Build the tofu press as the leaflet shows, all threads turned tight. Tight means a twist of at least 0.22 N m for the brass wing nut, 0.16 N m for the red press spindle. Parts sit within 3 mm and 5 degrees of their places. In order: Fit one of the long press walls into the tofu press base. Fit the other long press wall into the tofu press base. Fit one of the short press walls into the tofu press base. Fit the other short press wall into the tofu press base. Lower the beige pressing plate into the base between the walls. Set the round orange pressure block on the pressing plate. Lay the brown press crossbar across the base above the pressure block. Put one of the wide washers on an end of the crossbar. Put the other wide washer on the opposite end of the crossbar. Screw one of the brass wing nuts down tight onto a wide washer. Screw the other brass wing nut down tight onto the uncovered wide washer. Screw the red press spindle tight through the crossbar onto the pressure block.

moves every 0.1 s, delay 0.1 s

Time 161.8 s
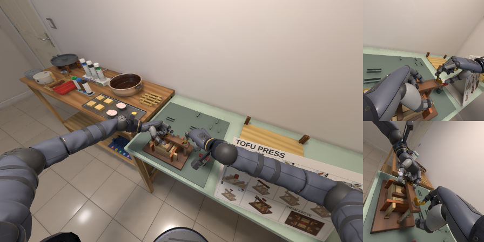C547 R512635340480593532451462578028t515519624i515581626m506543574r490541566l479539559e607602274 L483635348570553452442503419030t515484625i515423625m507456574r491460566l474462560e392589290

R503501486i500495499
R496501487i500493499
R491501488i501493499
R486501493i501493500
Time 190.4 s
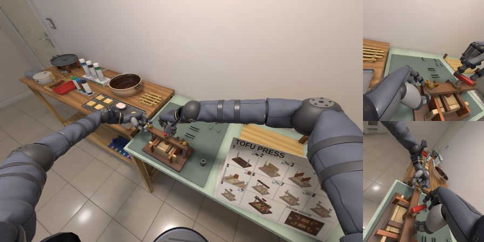C547 R483622352490599509424487564035t515513625i515581625m507544574r490540566l479539559e580559307 L455640369573557461453501412015t515474624i516433625m507455563r490457556l478458551e396590293

R519489483493515494500e510484497
R520501483493516494500e509490497
R516508488495512495500
R509508494497507497500
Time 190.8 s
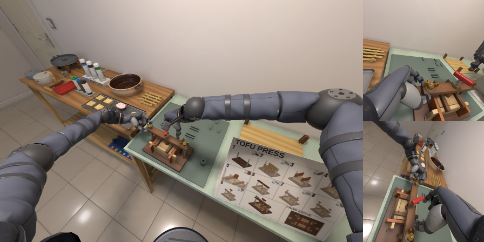C547 R491619346498600502437498577035t515513625i515581625m507544574r490540566l479539559e583552307 L455640369573557461453501412014t515474624i516433625m507455563r490457556l478458551e396590294

hold
hold
R499501501
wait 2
R499501501
R499502501
hold
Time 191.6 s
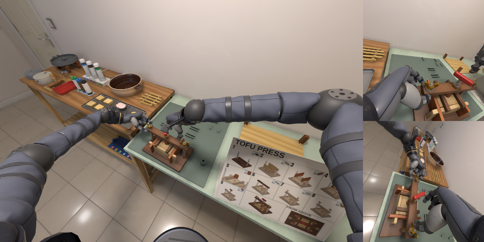C547 R493620344500600500440500580035t515513625i515581625m507544574r490540566l479539559e584552306 L455640369573557461453501412014t515474624i516433625m507455563r490457556l478458551e396590294

hold
hold
R499507502
R499513502
